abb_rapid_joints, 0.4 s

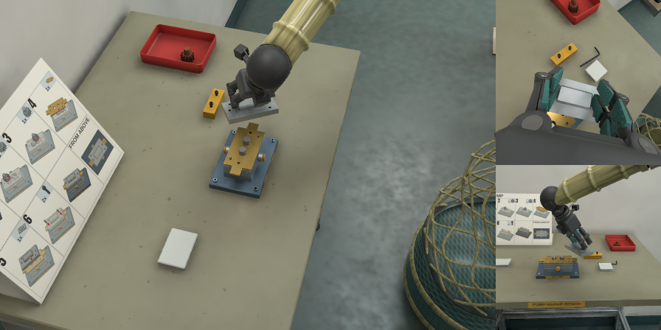R joints 131 -1 39 78 119 85 130, 840 -22 139, 12 -56 -82, -98 -22 1, 62. Torso joints 504. Camera 931 1039 1132, -6 -65 -76, -100 8 0
MoveAbsJ [130.5,-1.2,39.4,78.4,118.8,84.6,130.3], vmax, fine, tool0;
g_MoveTo 61.6;
Set_torso [504.2];

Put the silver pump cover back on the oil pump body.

MoveAbsJ [133.8,0.3,44.7,89.5,105.5,69.0,116.4], vmax, fine, tool0;
g_MoveTo 51.7;
